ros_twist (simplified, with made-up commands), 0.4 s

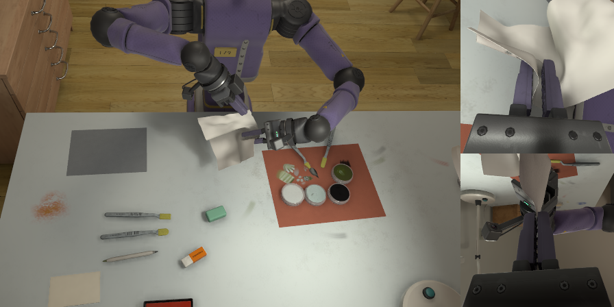R 374 -9 219, 18 63 -75, -98 20 -7, 1. L 393 14 124, -16 -89 -42, -76 -16 63, 9. Camera 983 -156 958, -54 12 -83, 8 99 9

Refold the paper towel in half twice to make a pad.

right_twist: {linear: {x: 0.001, y: 0.000, z: 0.018}, angular: {x: 0.00, y: 0.00, z: 0.00}}
right_gripper: {position: 0.000}
left_twist: {linear: {x: 0.000, y: 0.002, z: 0.012}, angular: {x: 0.09, y: 0.57, z: 0.26}}
left_gripper: {position: 0.015}
